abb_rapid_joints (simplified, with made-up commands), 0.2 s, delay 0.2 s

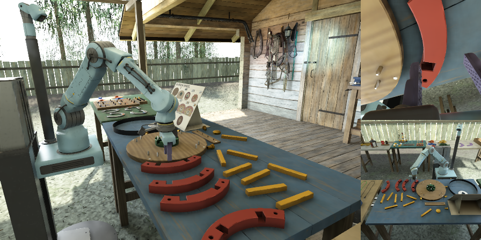R joints 60 41 8 91 -23 58 -52, 386 -456 77, -1 0 -100, -21 -98 0, 53. Torso joints 508. Base. Camera 83 -1197 413, 43 87 -25, 89 -45 -3
MoveAbsJ [59.7,40.7,8.2,90.6,-22.6,58.0,-52.0], v10, fine, tool0;
g_MoveTo 52.6;
Set_torso [507.6];
Set_base [0.0,0.0,0.0];

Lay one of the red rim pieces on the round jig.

MoveAbsJ [58.6,43.2,7.9,88.7,-22.5,57.3,-51.0], v100, fine, tool0;
g_MoveTo 53.1;
